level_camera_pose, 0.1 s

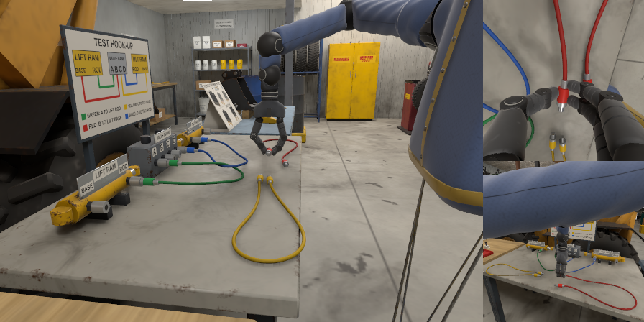R 97 291 1195, 0 100 0, 99 0 -12, 12, tips 0 -19 175, 15 15 177, -15 16 177. Base. Camera 354, -1 27 96, 100 2 0
R524573549500600500599500488012t500500500i500500500m500500500 B500500500

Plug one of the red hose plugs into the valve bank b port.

R518563547501600500596499471000t500533482i500474487m500473487
